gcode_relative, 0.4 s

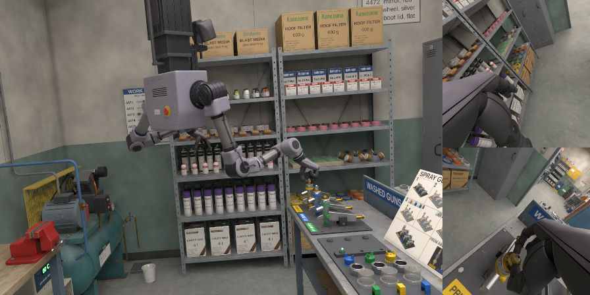R 520 -353 140, -2 2 -100, 88 -48 -3, 7, tips 15 31 108, 22 61 110, 5 44 63, -12 42 56, -27 39 52. L 401 362 283, 0 0 -100, -100 0 0, 96, tips 15 12 123, 26 -105 124, 5 -106 125, -16 -106 122, -40 -102 103. Base. Camera -949 -1427 583, 64 76 -13, 76 -65 -8

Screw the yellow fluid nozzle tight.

T1 G91 G1 X-1.7 Y1.8 Z-0.1 A0.6 B0.1 C-43.8 S0.0
